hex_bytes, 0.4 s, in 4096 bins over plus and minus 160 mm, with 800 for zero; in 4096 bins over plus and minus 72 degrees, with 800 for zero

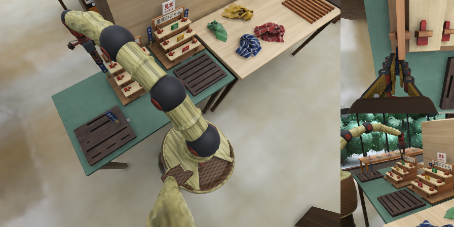R -456 741 643, 0 100 -1, 57 -1 -82, 5. Base. Camera 911, 1 93 36, 100 -1 0

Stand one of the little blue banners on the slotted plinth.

80B7F0852800800800FFF800800800
